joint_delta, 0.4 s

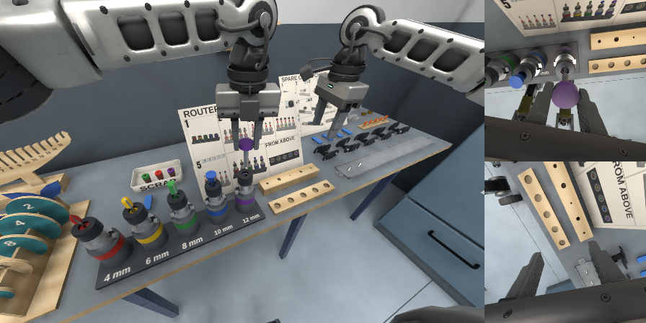R joints 105 58 -89 91 -81 103 126, 460 -319 244, 0 1 -100, 100 -1 0, 62. L joints 110 -3 -90 73 -71 94 -111, 412 -89 255, 0 0 -100, -14 -99 0, 33. Torso joints 434. Base. Camera 123 -18 464, 73 -16 -66, -21 -98 0

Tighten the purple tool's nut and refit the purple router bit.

R500500500503498498503500 L487505491515489485505490 B500500500
